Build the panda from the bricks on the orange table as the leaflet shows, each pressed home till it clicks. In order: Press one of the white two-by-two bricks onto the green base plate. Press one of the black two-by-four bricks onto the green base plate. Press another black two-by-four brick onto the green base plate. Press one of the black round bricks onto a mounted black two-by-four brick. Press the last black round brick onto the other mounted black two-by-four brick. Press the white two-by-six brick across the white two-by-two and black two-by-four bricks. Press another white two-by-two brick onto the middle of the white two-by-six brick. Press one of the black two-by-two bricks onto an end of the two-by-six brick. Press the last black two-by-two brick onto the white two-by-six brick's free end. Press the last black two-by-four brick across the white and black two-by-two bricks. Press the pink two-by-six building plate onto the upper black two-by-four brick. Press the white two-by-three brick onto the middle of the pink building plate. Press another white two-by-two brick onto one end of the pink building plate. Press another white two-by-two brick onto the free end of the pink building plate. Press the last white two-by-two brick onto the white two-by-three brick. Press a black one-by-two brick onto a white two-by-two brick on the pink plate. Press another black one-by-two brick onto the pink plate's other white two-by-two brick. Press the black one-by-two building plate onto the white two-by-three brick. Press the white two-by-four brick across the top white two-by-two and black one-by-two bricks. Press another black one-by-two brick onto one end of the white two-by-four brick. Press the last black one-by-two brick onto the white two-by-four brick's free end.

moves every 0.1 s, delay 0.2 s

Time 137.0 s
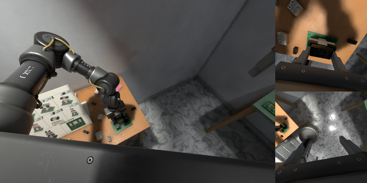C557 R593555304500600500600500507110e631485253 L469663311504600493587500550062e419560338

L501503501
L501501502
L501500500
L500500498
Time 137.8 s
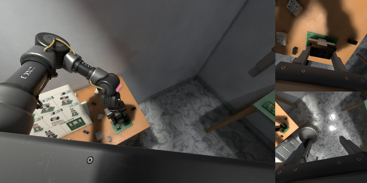C557 R593555304500600500600500507110e631485253 L469663310504600493586500550062e419561337

L500514500
hold
hold
hold
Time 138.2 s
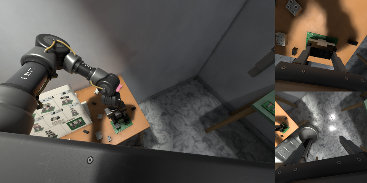C557 R593555304500600500600500507110e631485254 L469665312504600493587500550062e419562338

hold
L500506500
L500501500500500500510
L500500500
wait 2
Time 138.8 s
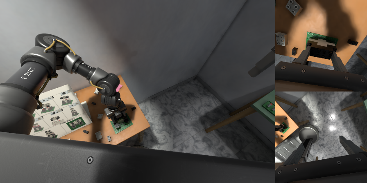C557 R593555304500600500600500507110e631485254 L469664311504600493587500550062e419562338

L500498499
L500490499
L499480501
L498473509500501500500
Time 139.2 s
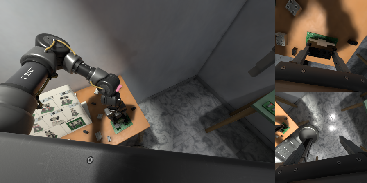C557 R593555304500600500600500507110e631485253 L469664311504600493587500550072e419562337

L497474519500504500468
L494486535500512501500e493478500
L491500549501520501500e496484500
L490509557502524501500
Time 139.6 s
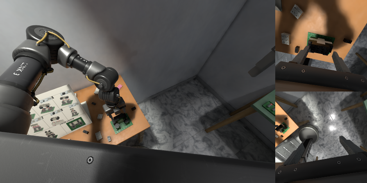C557 R593555304500600500600500507110e631485254 L468654316504600493588500547072e416552338

L490511559502525500500
L490511559502526500500e499507499
L489512559502526500500e503510500
L489513557503526500500e509507501
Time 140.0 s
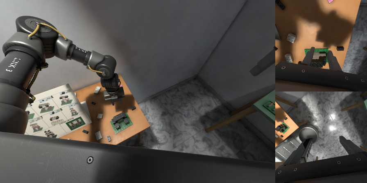C557 R593554304500600500600500507110e631484253 L465656334501600494598500521040e416549338

L490514557503525500500e516506502
L492514556503525499500e517513502
L492516552503523499500e517519501
L493518544503521499500e517524500
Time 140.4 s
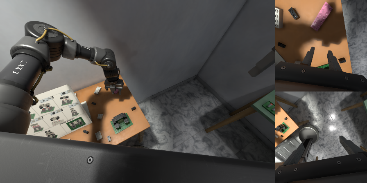C557 R593555304500600500600500507110e631485253 L461662358500600496599500486040e419553338

L494517536503518500500e518524499
L496518522502513500500e515522498
L499517511501508500500e511519497
L499512504e505514498
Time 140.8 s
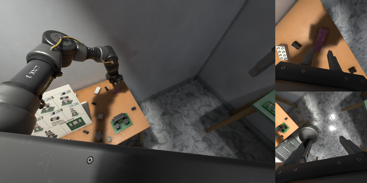C557 R593555304500600500600500507110e631485253 L458668376500600499591500458040e426561338

hold
hold
hold
L502504499
